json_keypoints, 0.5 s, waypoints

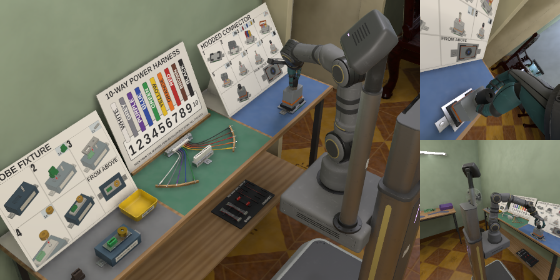R 403 -227 117, 0 1 -100, 29 -96 -1, 38, tips 13 14 105, 17 64 106, 3 65 106. Base. Camera -548 1381 1372, 50 -58 -64, -77 -63 -2
{"arm": {"points": [403.3, -227.6, 237.3, 394.3, -198.7, 117.6, 411.2, -254.4, 117.1], "thumb": [12.9, 13.7, 104.8], "index": [17.1, 64.4, 105.6], "middle": [3.4, 64.5, 105.7]}, "base": [0.0, 0.0, 0.000]}

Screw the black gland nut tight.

{"arm": {"points": [401.7, -226.9, 238.3, 374.0, -215.6, 118.5, 428.3, -236.1, 118.1], "thumb": [12.6, 14.2, 104.8], "index": [18.1, 64.4, 105.5], "middle": [3.4, 65.2, 105.7]}, "base": [0.0, -0.1, 0.000]}
